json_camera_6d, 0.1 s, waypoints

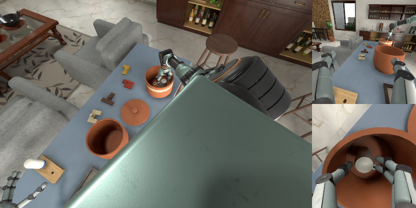R 59 -173 983, 0 47 88, -93 33 -18, 51, tips 0 -35 145, 12 33 146, -12 34 147. L -558 335 579, 28 -80 53, 96 24 -14, 126, tips 0 75 145, 12 -74 147, -12 -74 147. Base. Camera 915, 0 -47 -88
{"right": {"position": [0.059, -0.173, 0.983], "rotation": [0.373, 0.819, -0.435, -0.928, 0.329, -0.176], "gripper": 0.051, "thumb": [0.000, -0.035, 0.145], "index": [0.012, 0.033, 0.146], "middle": [-0.012, 0.034, 0.147]}, "left": {"position": [-0.558, 0.335, 0.579], "rotation": [0.011, -0.545, -0.838, 0.961, 0.238, -0.142], "gripper": 0.126, "thumb": [0.000, 0.075, 0.145], "index": [0.012, -0.074, 0.147], "middle": [-0.012, -0.074, 0.147]}, "base": [0.000, 0.000, 0.000]}

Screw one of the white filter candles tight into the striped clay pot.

{"right": {"position": [0.058, -0.173, 0.983], "rotation": [0.884, 0.412, -0.220, -0.467, 0.780, -0.416], "gripper": 0.051, "thumb": [0.000, -0.035, 0.145], "index": [0.012, 0.033, 0.146], "middle": [-0.012, 0.033, 0.147]}, "left": {"position": [-0.558, 0.335, 0.579], "rotation": [0.011, -0.544, -0.839, 0.961, 0.238, -0.142], "gripper": 0.126, "thumb": [0.000, 0.075, 0.145], "index": [0.012, -0.074, 0.147], "middle": [-0.012, -0.074, 0.147]}, "base": [0.000, 0.000, -0.001]}
